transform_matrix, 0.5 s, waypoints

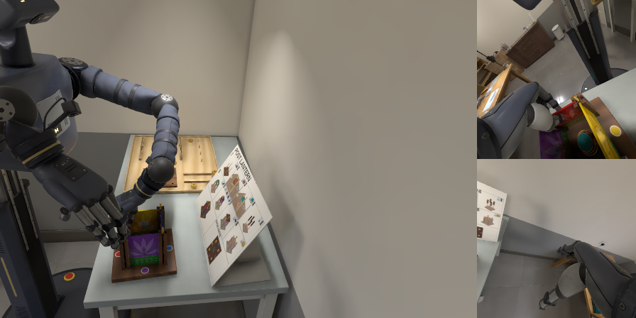R 400 -421 417, 0 0 -100, 97 -26 0, 96, tips 15 -12 123, 21 106 124, 4 106 125, -13 107 122, -28 104 102. L 336 -126 141, -3 -2 -100, 94 33 -3, 0, tips 15 -36 125, 17 -56 126, 7 -44 68, -10 -42 61, -21 -40 55. Base. Camera 614 -836 817, 5 87 -50, 99 1 11
right matrix: 0.259 0.966 0.002 0.400 0.966 -0.259 0.002 -0.421 0.003 0.001 -1.000 0.417; gripper: 0.096; thumb: 0.015 -0.012 0.123; index: 0.021 0.106 0.124; middle: 0.004 0.106 0.125; ring: -0.013 0.107 0.122; little: -0.028 0.104 0.102
left matrix: -0.329 0.944 -0.027 0.336 0.944 0.329 -0.024 -0.126 -0.014 -0.033 -0.999 0.141; gripper: 0.000; thumb: 0.015 -0.036 0.125; index: 0.017 -0.056 0.126; middle: 0.007 -0.044 0.068; ring: -0.010 -0.042 0.061; little: -0.021 -0.040 0.055
base: 0.000 0.000 0.000

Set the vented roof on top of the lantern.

right matrix: 0.259 0.966 0.002 0.399 0.966 -0.259 0.002 -0.421 0.003 0.001 -1.000 0.418
left matrix: -0.329 0.944 -0.028 0.336 0.944 0.328 -0.033 -0.126 -0.022 -0.038 -0.999 0.141; gripper: 0.007; thumb: 0.015 -0.031 0.125; index: 0.016 -0.063 0.126; middle: 0.007 -0.044 0.073; ring: -0.010 -0.040 0.065; little: -0.022 -0.039 0.059
